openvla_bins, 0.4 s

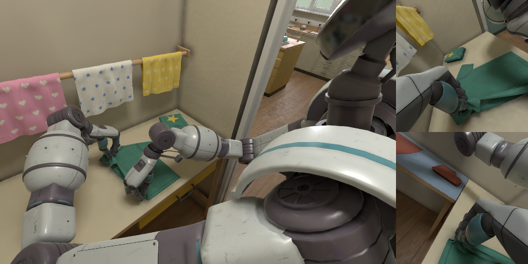R -225 242 766, -13 79 60, -69 36 -62, 0, tips 22 50 154, 30 65 155, 4 57 153. L -380 91 856, -12 79 60, -52 46 -72, 0, tips 23 -49 154, 31 -66 155, 11 -63 156. Base. Camera 1526, 12 -78 -61

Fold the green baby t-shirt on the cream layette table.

133 125 134 111 116 140 0 128 128 128 128 128 128 128 128 128 141 129 146 113 131 140 0 128 128 128 128 128 128 128 128 128 128 128 128
